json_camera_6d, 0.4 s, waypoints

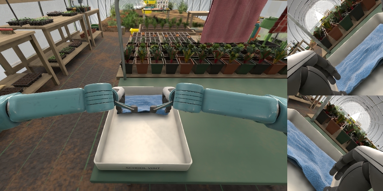R 96 47 527, 0 63 78, 0 -78 63, 26, tips 15 26 124, 21 67 126, 4 68 125. L -96 48 526, 0 63 78, 0 78 -63, 26, tips 15 -26 124, 21 -68 125, 4 -67 125. Base. Head 0 40. Camera 451, 0 -77 -64
{"right": {"position": [0.096, 0.047, 0.527], "rotation": [-1.000, 0.002, -0.003, -0.003, -0.778, 0.628], "gripper": 0.026, "thumb": [0.015, 0.026, 0.124], "index": [0.021, 0.067, 0.126], "middle": [0.004, 0.068, 0.125]}, "left": {"position": [-0.096, 0.048, 0.526], "rotation": [1.000, -0.006, 0.001, 0.005, 0.776, -0.630], "gripper": 0.026, "thumb": [0.015, -0.026, 0.124], "index": [0.021, -0.068, 0.125], "middle": [0.004, -0.067, 0.125]}, "base": [0.000, 0.000, 0.000], "head": [0.000, 0.699]}

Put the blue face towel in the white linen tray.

{"right": {"position": [0.096, 0.047, 0.527], "rotation": [-1.000, 0.002, -0.004, -0.004, -0.775, 0.632], "gripper": 0.030, "thumb": [0.015, 0.023, 0.124], "index": [0.021, 0.070, 0.126], "middle": [0.004, 0.071, 0.125]}, "left": {"position": [-0.096, 0.047, 0.525], "rotation": [1.000, -0.006, 0.002, 0.006, 0.775, -0.632], "gripper": 0.030, "thumb": [0.015, -0.023, 0.124], "index": [0.021, -0.071, 0.125], "middle": [0.004, -0.070, 0.125]}, "base": [0.000, 0.000, 0.000], "head": [0.000, 0.699]}
